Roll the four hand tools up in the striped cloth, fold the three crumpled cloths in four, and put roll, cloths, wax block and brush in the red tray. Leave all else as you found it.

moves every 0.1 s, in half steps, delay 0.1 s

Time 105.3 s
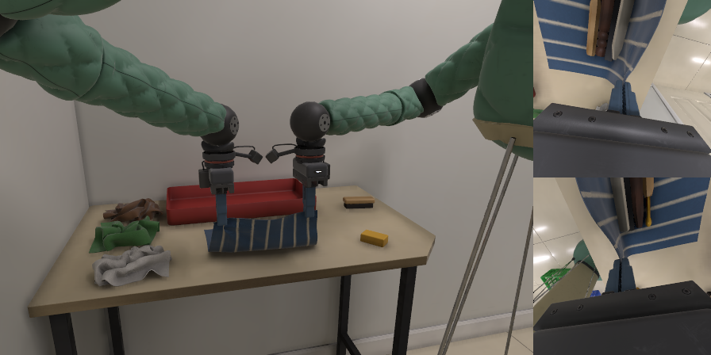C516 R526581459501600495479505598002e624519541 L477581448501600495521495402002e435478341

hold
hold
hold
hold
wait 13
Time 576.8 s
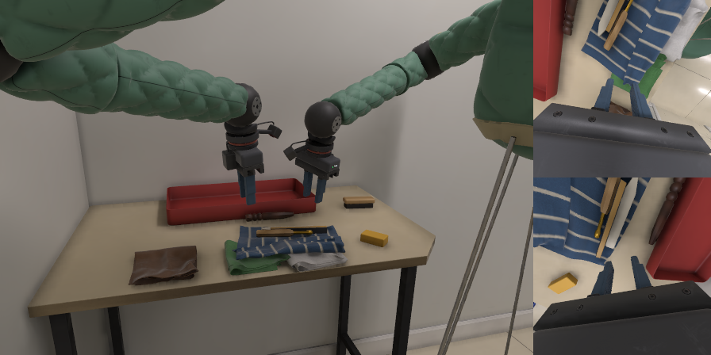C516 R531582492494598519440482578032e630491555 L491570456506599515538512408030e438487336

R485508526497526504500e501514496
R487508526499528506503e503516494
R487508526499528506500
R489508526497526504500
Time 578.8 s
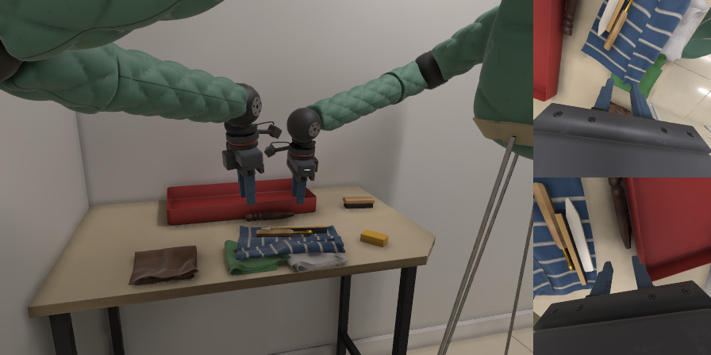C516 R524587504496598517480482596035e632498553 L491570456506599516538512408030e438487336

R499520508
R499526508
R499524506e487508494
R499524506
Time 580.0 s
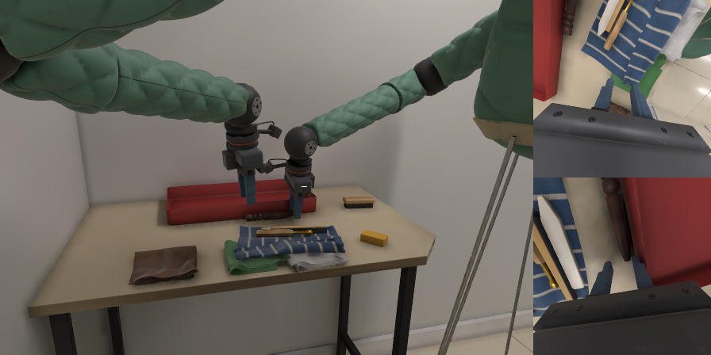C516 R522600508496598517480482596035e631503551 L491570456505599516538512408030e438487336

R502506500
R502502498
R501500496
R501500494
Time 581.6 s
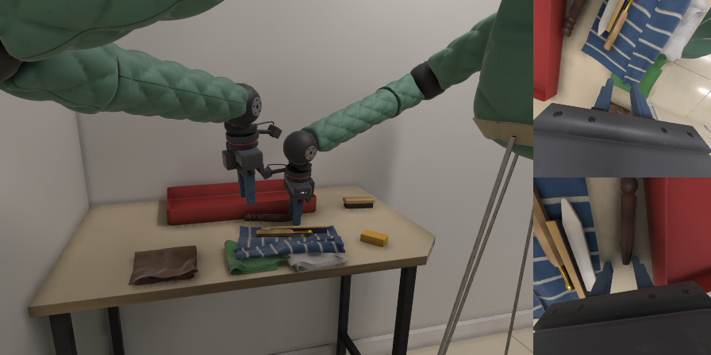C516 R521601501496598517480482596035e628506549 L491570456506599516538512408030e438487336

hold
hold
hold
R495496503498508502500
R487498504496518501500e485508493
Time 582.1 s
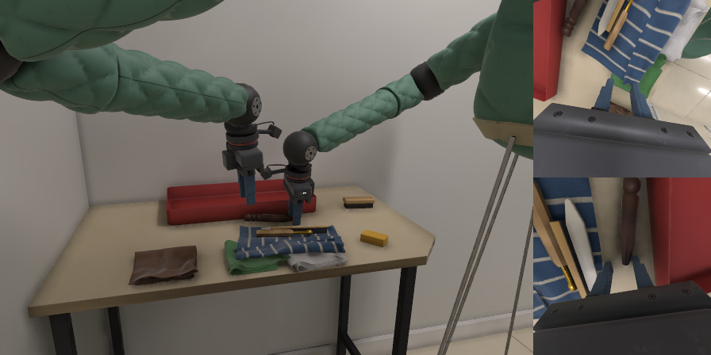C516 R521601500496598517481483597035e628507548 L491570456506599516538512408030e438487336

R483498503496522501500e483510491
R483498503495522503500e488514490
R481498503495516503500
R477498502496510501500
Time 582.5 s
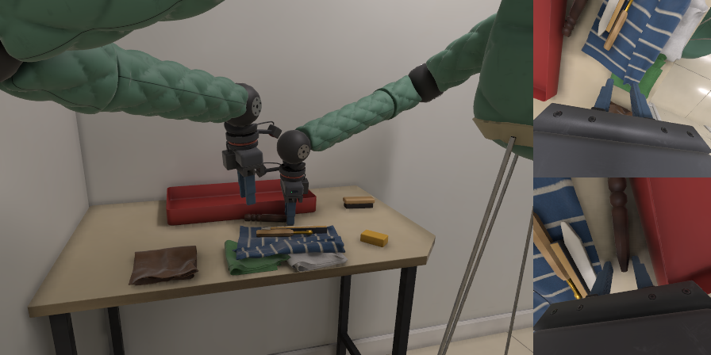C516 R517601501497599514497486599035e626509547 L491570456506599516538512408030e438487336

R475498502498506500500
R475498502498506502500
R475496504498508502500
R475496502498506502500
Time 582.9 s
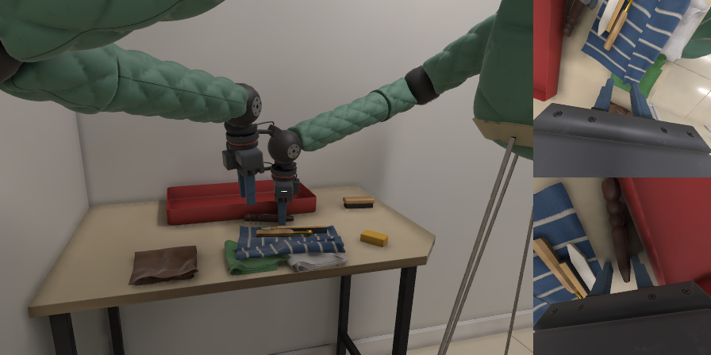C516 R511602502498599512502488599035e622510545 L491570456506599516538512408030e438487336

R473498501498506500500
R477498502498506500500
R488496500500504502500
R498496500
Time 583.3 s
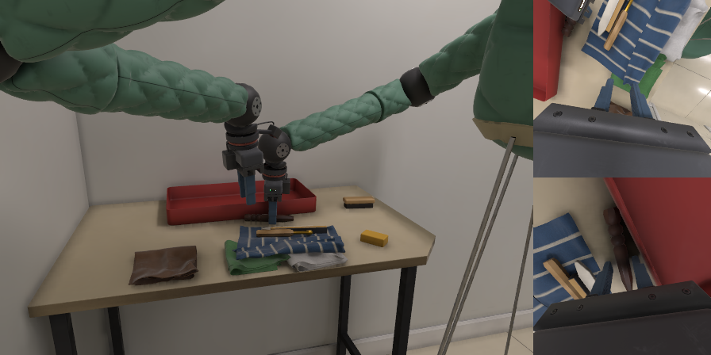C516 R505602502498599510507490599035e619511543 L491570456506599516538512408030e438487336

hold
R504498501500500500495
R502498498
hold
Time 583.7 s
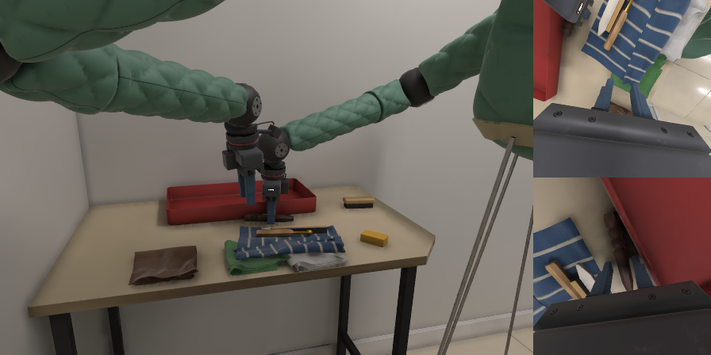C516 R505602502498599510507490599035e619511543 L491570456505599516538512408030e438487336

hold
R502496500500500500495
hold
R504498501500500500475
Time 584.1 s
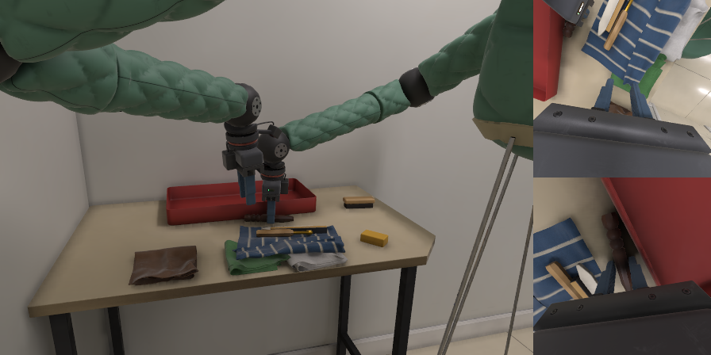C516 R505602502498599510507490599025e618511543 L491570456506599516538512408030e438487336

hold
hold
R502498498
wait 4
R502494498 L502500502500502500497
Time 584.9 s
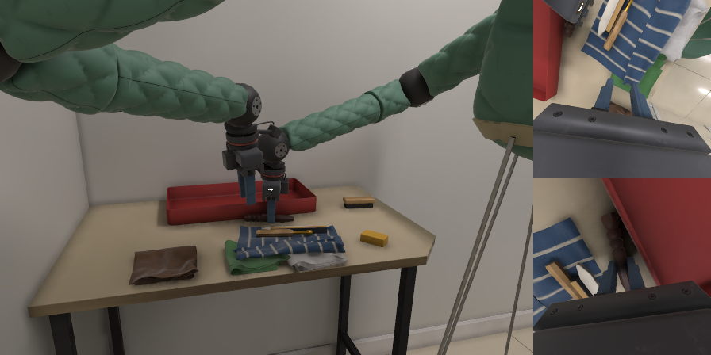C516 R505602502498599510507490599020e618511543 L491570456506599516538512408030e438487336

R505488497 L499502506498504500494
R505482495 L496504511498506502500
R505480495 L495506515498508502497
R505478493e489490502 L496506513498508502500
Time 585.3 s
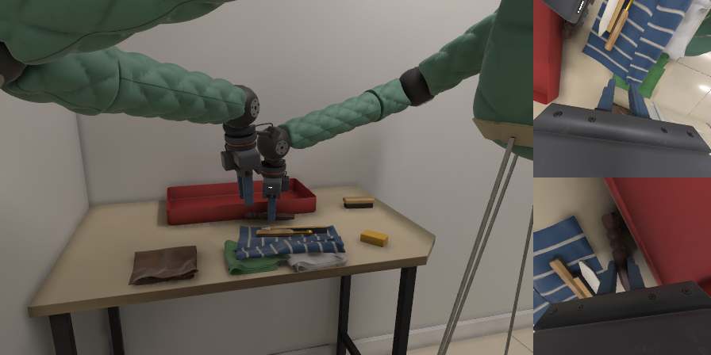C516 R505599501498599510507490599020e619510544 L490572459506599514534511407021e438488339

R506476491 L494506513496508501497
R507478485500498500500 L493508515496508501500
R512482478 L495508515498508500497
R516482470500496500500 L494506513498508500500
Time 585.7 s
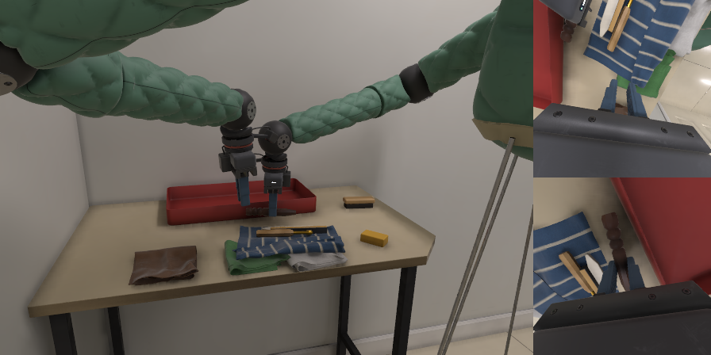C516 R507595498498599510506490599020e619508545 L488574462507599511528509404015e438489343

R519484463500494500500 L494506513498510502497
R521486461500494500500 L495506515496510501500
R521486461500494500500 L493508515496508501497e500502535
R519490463500494498500 L493506515498508502500
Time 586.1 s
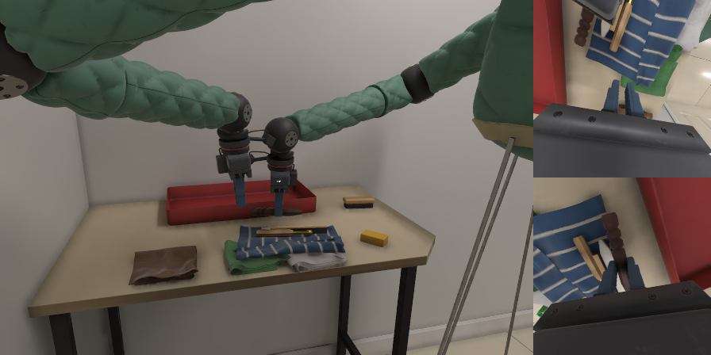C516 R511592490497599510502490599020e619508545 L486576465507599508521506402008e438489348

R517494464500494498500 L493506515498508502500
R516498466 L496508513498508500500
R516500468500496500500e491504494 L495508515498508500500
R514502470e489502494 L493508515496508501500
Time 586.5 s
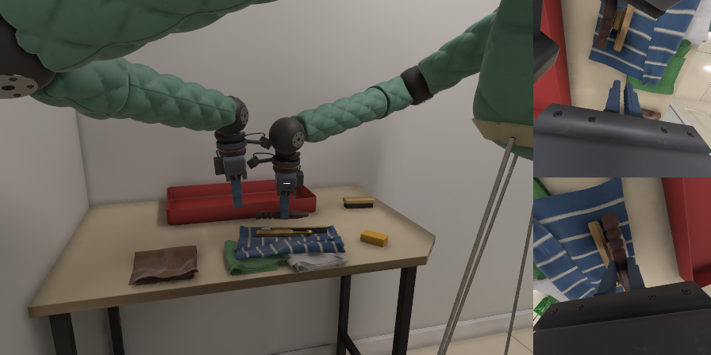C516 R514592483498599511498489599020e618509544 L484579469507600506515504401008e438490352

R511500472500496500500 L493506515496508501492
R513502472 L494506513498508502500
R515502472500496500500 L496506513498508502500
R516502470 L496504511498506502500
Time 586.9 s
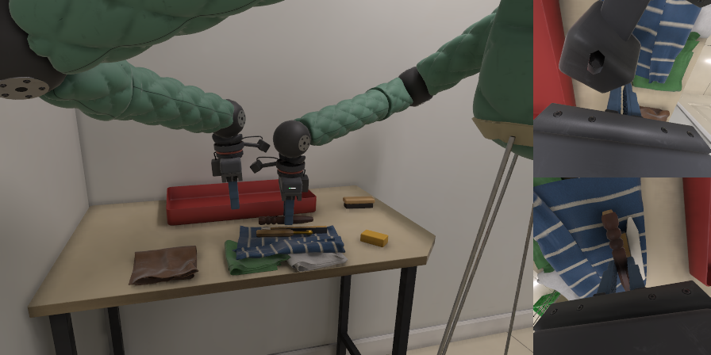C516 R516593476498599511495489599020e617511543 L482581472507600502509502400000e438490356

R513500472500496500500 L497502508498506500500
R510500477
R507500483
R506498491
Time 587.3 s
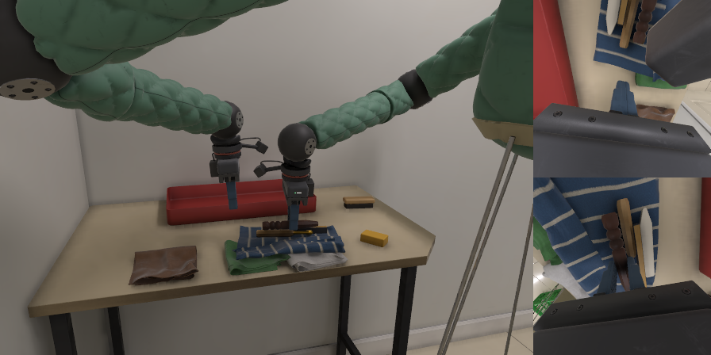C516 R518594471498599511494489599020e616512541 L481582473507600501506501400000e438490358

hold
hold
hold
R502506498
R502514500
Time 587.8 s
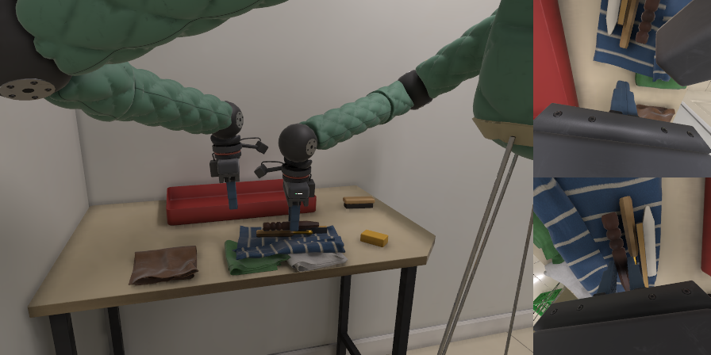C516 R518594471498599511494489599020e616513541 L481582473507600501506501400000e438490358

R502518500
R502516500
R502510500
R502502500
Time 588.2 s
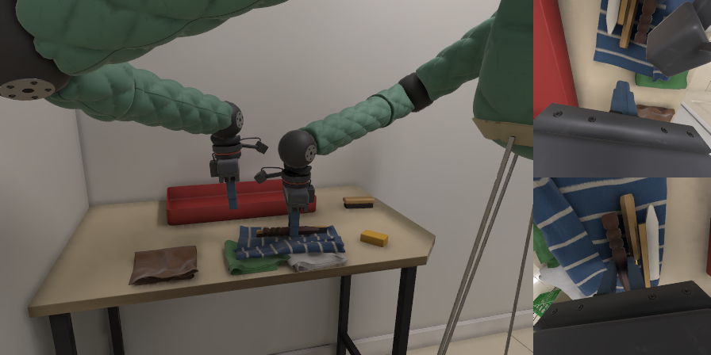C516 R518598471498599510494489599020e617515540 L481582473507600501506501400000e438490358

R502500500
R502502498500498500505
hold
R502496498500500500510
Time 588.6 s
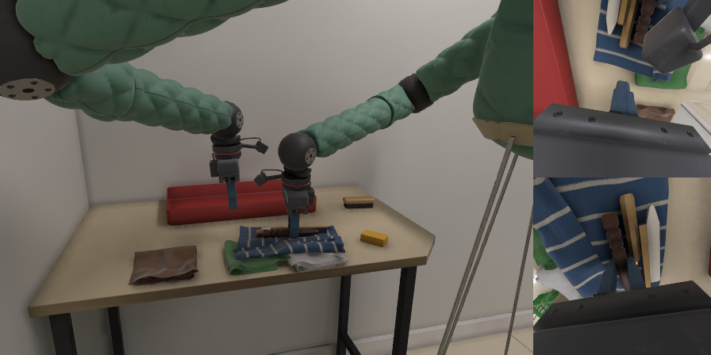C516 R518599471498599510493489599020e616515540 L481582473507600501506501400000e438490358

hold
R504494499
R505488497
R503480496e493490505
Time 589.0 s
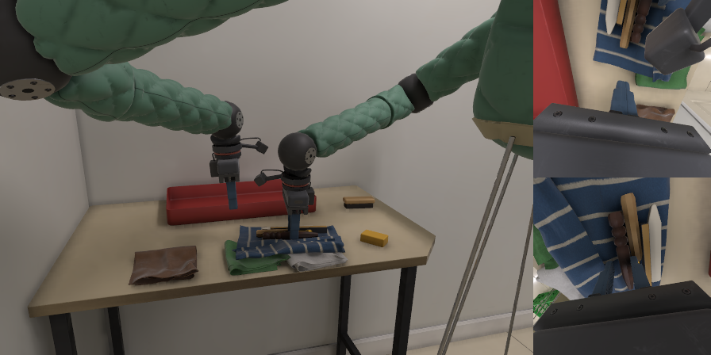C516 R518598471498599510493489599030e617515540 L481582473507600501506501400000e438490358

R502474498e493486507
R504474499
R505476497
R505476497
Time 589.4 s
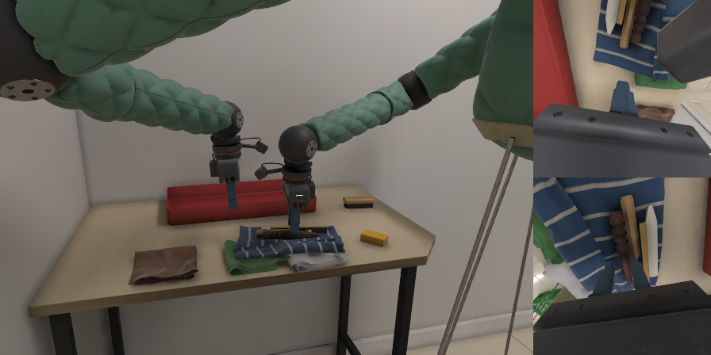C516 R518593470498599510493489599030e616512542 L481582473507600501506501400000e438490358

hold
R502494500
hold
hold
R511498504498500500493 L506502501500500502500
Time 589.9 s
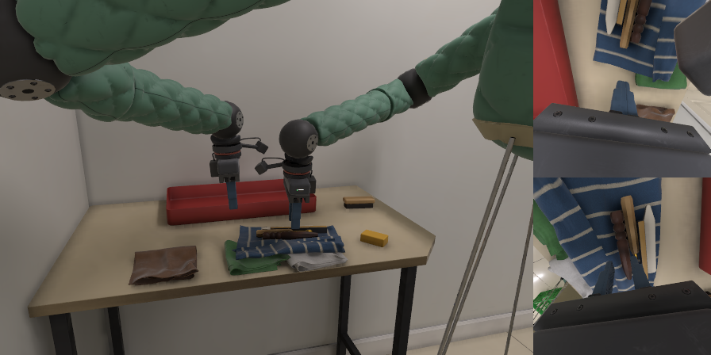C516 R519591470498599510493489599030e616512542 L481582473507600501506501400000e438490358

R523498508496500499485 L510508502
R536500515496500501500 L512514502499500504500
R545500518494500499479 L514516502499500506500
R551500519494500499500 L516518503499500506500
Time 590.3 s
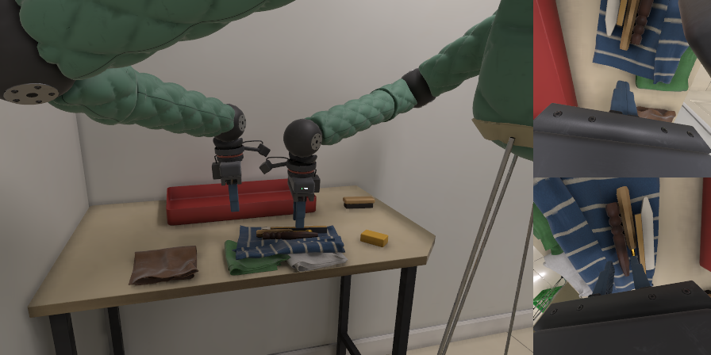C516 R524591473498600508493492599030e624511545 L483584473505600501506501400000e439492360

R550500517494500499471e546492516 L515520505499500504500
R550500517492500499500e546490516 L516520503499500504500
R545500518492500499500 L514520502499500504500
R543506518494500499500 L514522502499500504500
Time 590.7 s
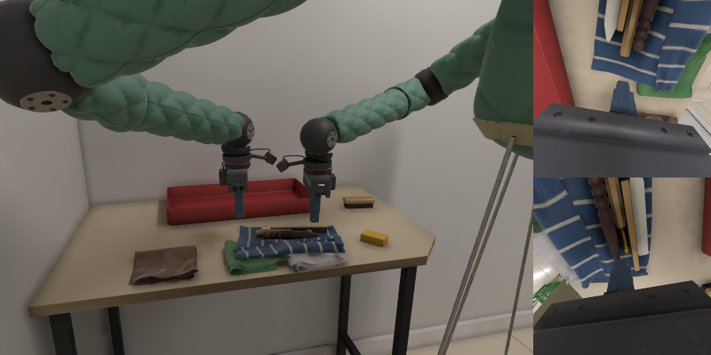C516 R534592477499600502493498600000e635510549 L486589474502600500506500400000e440495363

R542510518 L514522502
R538516517 L516522501
R532520514 L516522501
R524520512 L512522502
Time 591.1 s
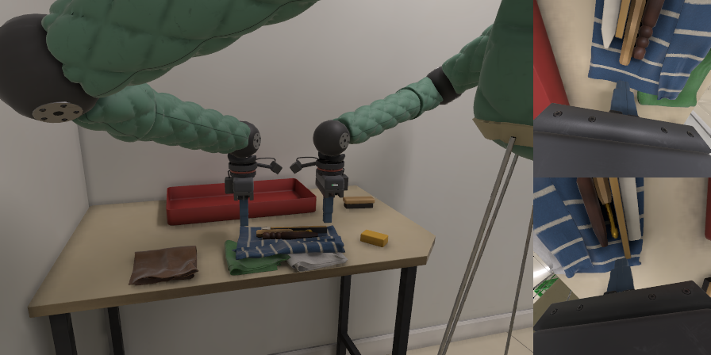C516 R543595481500600500493500600000e644510550 L489595475501600500506500400000e442499365

R519518509 L508520499e507510519
R509516504 L506516499
R502514500 L506512501
R500510498 L506508499
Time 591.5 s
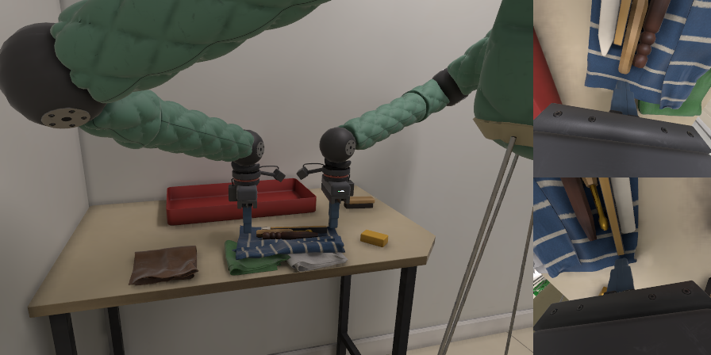C516 R545600483500600500493500600000e646511550 L490600475500600500506500400000e442500367

R500506500 L504504499
R496502499 L506502499
R490498498 L510498500
R486498498 L512496500
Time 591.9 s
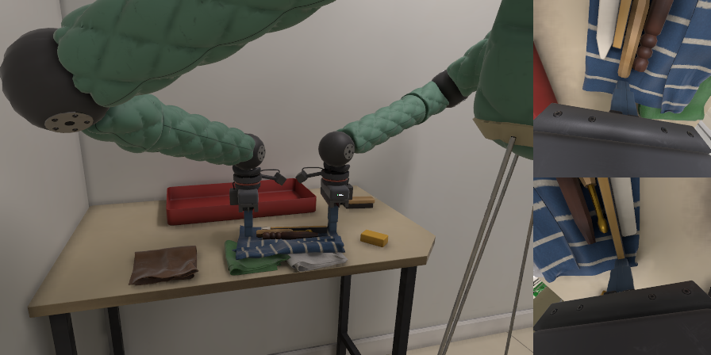C516 R544601482500600500493500600000e645512549 L491601475501600500506500400000e443501367

R484498497e476498498 L512496500
R486498498 L512498500
R486496499 L512498500
R488498500 L514496501
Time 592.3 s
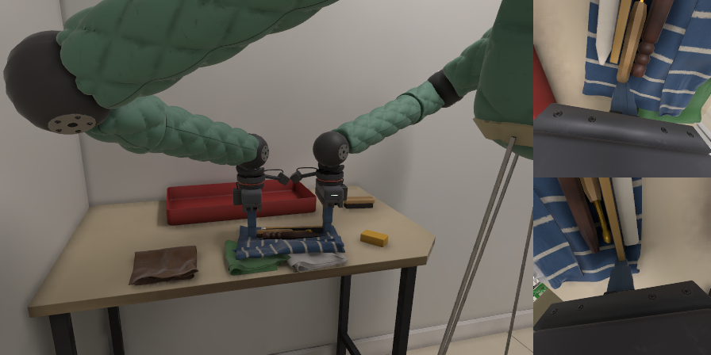C516 R541601482500600501493499600000e642512549 L493601475501600500506500400000e443502368

R490498498 L512494500
R498494498 L504494501
R508490499498500500510 L496492501500500502510
R514486502498502500508 L489486504500500502508
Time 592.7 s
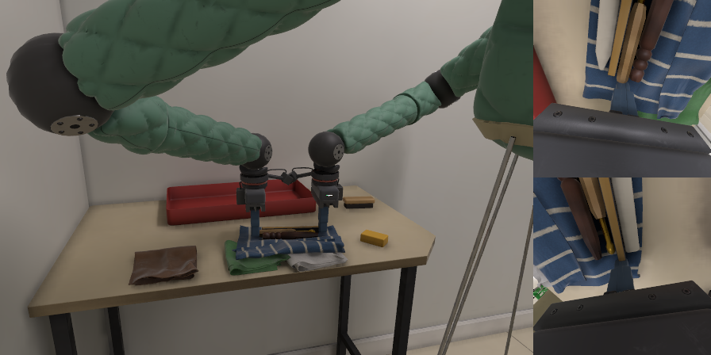C516 R539601482500600500493500600000e641512549 L494601476500600500506500400000e443502369

R517482505500502500512 L484480511500502500512
R519480509502502500500 L482476519
R518478511500504500512 L484476523500502500512
R514480513500506500500 L485478528500504500500
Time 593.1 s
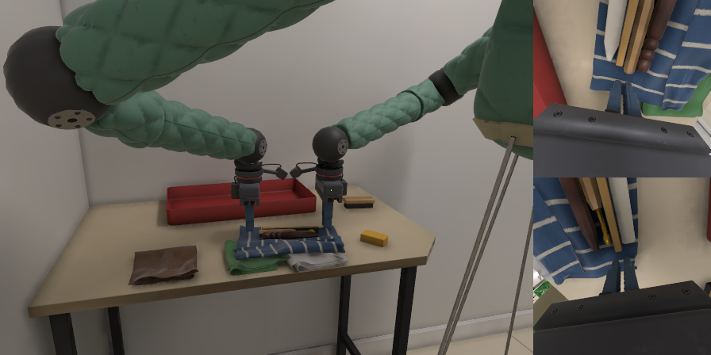C516 R542597484500600500495500600019e645510550 L490597479500600500505500400006e442499370

R512482512500506500506 L484480530500504500518
R510484510500506500500 L490486533500504500500
R508486510500506500500 L492488533500504502500
R505488507500506500500 L495490528500504502500
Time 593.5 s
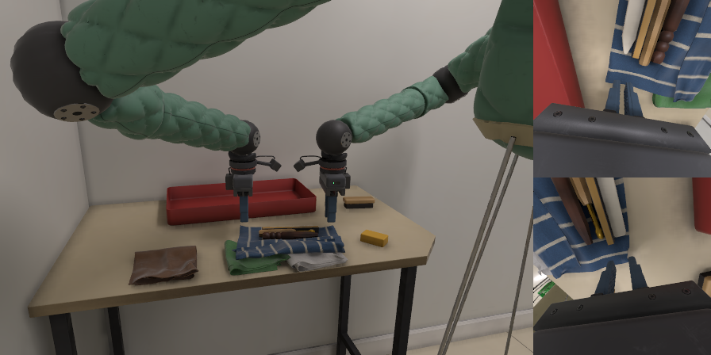C516 R544594486500600500499500600024e648508551 L487594486500600500502500400024e443498375

R503490505 L496492520
L498494510
hold
hold
